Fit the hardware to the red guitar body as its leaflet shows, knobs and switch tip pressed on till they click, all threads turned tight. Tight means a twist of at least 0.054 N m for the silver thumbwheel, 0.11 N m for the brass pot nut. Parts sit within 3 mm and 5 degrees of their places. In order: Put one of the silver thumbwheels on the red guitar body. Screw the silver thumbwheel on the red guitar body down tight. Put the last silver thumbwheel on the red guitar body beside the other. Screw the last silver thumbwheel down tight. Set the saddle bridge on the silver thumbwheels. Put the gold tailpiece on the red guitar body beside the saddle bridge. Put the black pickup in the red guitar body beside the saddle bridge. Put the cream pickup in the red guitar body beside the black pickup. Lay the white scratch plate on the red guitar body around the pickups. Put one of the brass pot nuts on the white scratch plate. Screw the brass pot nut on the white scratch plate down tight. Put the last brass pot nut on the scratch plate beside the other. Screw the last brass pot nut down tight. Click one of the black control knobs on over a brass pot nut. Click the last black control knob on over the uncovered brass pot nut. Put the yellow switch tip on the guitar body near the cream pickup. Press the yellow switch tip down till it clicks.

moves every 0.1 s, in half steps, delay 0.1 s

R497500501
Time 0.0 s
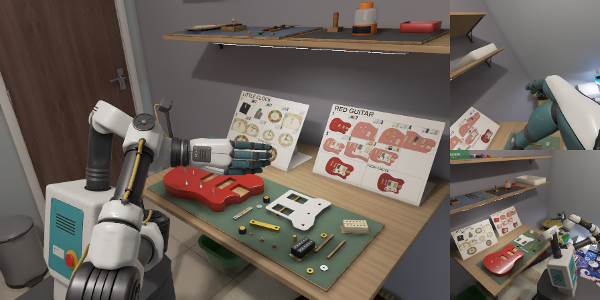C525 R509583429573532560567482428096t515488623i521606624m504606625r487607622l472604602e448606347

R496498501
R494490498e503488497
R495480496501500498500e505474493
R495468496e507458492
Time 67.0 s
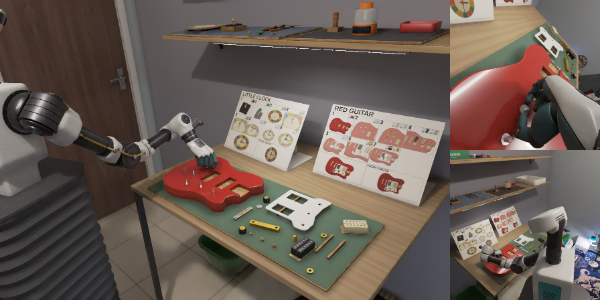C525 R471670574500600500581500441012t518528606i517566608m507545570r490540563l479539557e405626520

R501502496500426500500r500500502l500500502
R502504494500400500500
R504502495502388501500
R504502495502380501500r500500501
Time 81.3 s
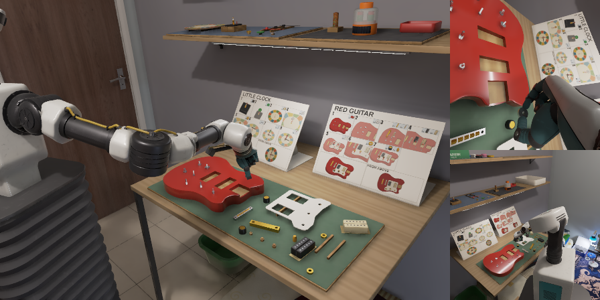C525 R511651522529596498493504600010t517525607i519554609m507545563r490543556l478541550e452590437

R423488553496466458500
R412494562497460467500
R413494564495460479500
R405496568490456492500t499502498i502491494
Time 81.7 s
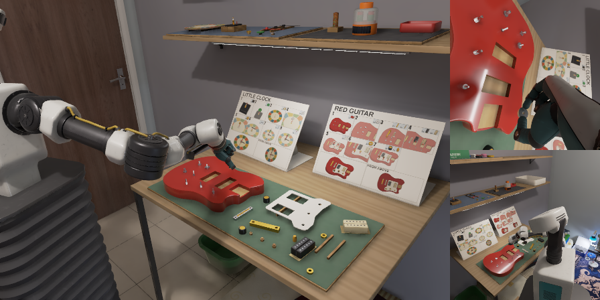C525 R496648536554584506470513594010t517525607i519554609m507545563r490543556l478541550e450591435

R408498567487456512500
R413500564485456531500
R422500557481460546500
R432500548476464555500
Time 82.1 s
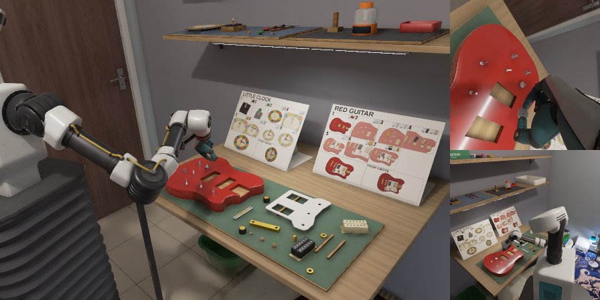C525 R476648552540591513440516579010t516525607i519554608m507545563r490543556l478541550e442618452

R437510539477466553500
R434522536479466548500
R444544525484472532500
R464560512493482514500
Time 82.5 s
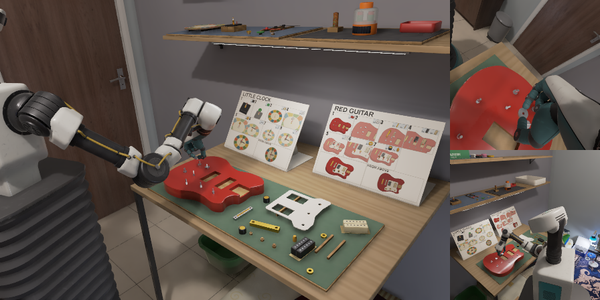C525 R460651561503600502419501559010t516525607i519554608m507545563r490543556l478541550e437624481

R485562501497492503500
R498550495
R502530494
R502514494
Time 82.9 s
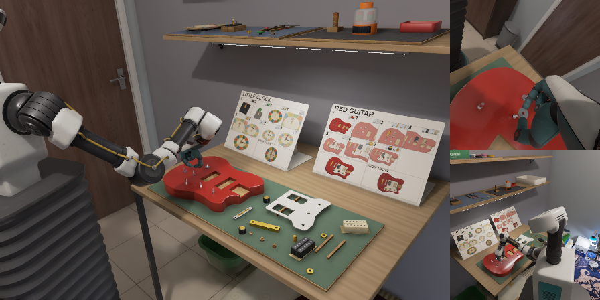C525 R457662562500600500416500554010t516525607i519554608m507545563r490543556l478541550e432627489

hold
hold
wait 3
R501500496
hold
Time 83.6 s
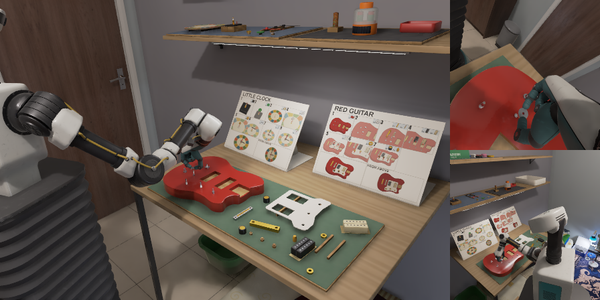C525 R457662562500600500416500554010t516525607i519554608m507545563r490543556l478541550e431627488

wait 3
R499506497
R499508497502502501500
R500508500t499504497
R501508498
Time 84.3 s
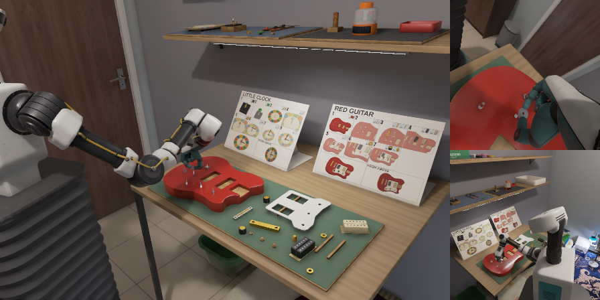C525 R457663563500600500416500555010t516525607i519554608m507545563r490543556l478541550e431628488

R501510498
R501512496
R501512496
R499512496
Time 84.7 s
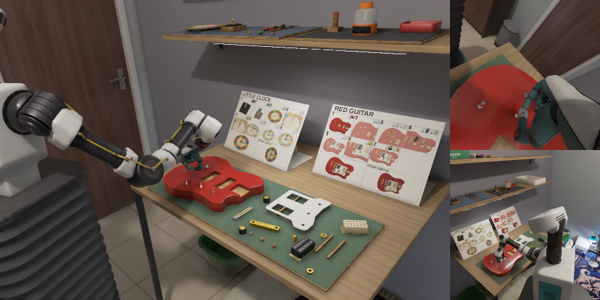C525 R457664563500600500417500555010t516525607i519554608m507545563r490543556l478541550e431628489

R499512496
R501514496
R501514496
R501514496
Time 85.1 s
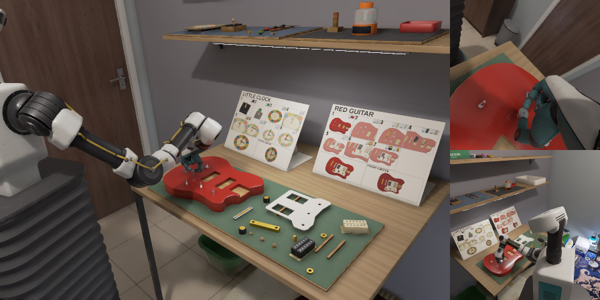C525 R457666563500600500417500555010t516525607i519554608m507545563r490543556l478541550e430628489

R501512496
R501510496
hold
R500504494
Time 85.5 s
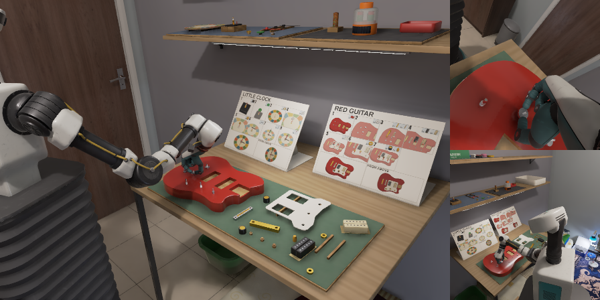C525 R457669563500600500417500555010t516525607i519554608m507545563r490543556l478541550e430629489

hold
hold
R507504492500548500500
R511504487500596500500t499504497i502490494
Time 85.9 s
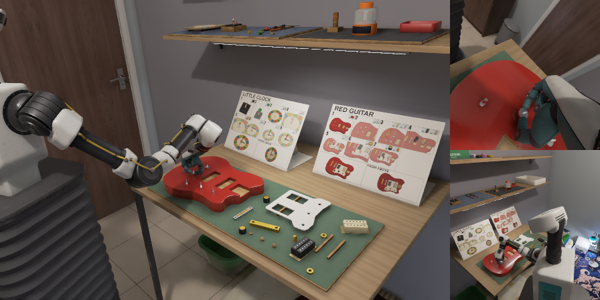C525 R457669563500600501417500555010t516525607i519554609m507545563r490543556l478541550e429629489

R512504485500614500500
R509506486499612502500t500503498
R507506488500610500500i502488493
R503506486500608500500
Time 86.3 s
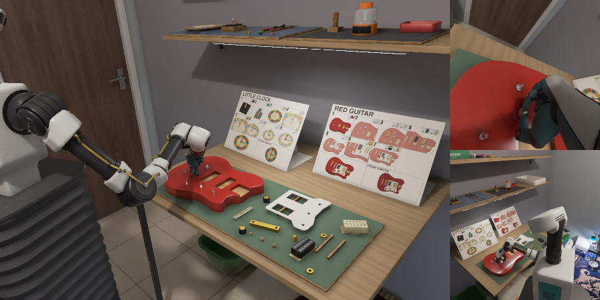C525 R458669563500600500476500597009t515527606i519556609m507545563r490543556l478541550e426636471

R501506485500608500500
R498506487500608500500t502501499i498489493
R500508489500608500500
R500508487498612499500
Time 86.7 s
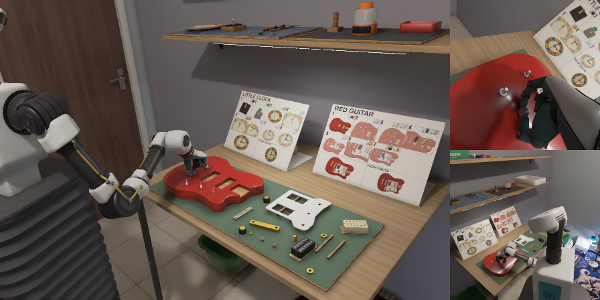C525 R458669563500600501551499586007t514528606i524555610m507545563r490543556l478541550e409645472

R500506487497614501500t502502499i497491494
R500506487497620501500
R499506491497622501500
R496506492497624501500t500503498
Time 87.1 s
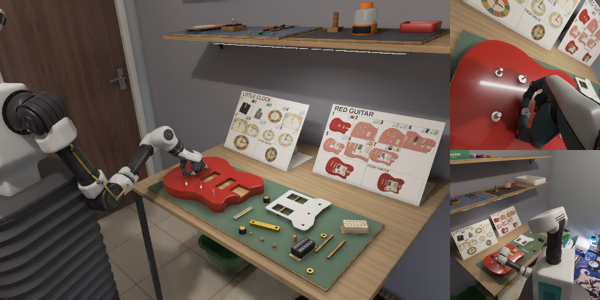C525 R459669562499600501598500521008t517528606i521555609m507545563r490543556l478541550e394647489

R494506494498612499500t499502500i500492496
R493504495498570499500t500501500i500497499
Rt500498500i500501500
Rt500495501i500503499
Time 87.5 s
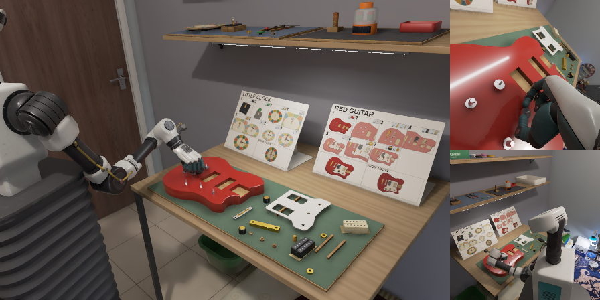C525 R459669561501600501587500450007t517529606i520557610m507545563r490543556l478541550e394640505

Rt500494500i501504499
Rt500499500
Rt501503499
hold
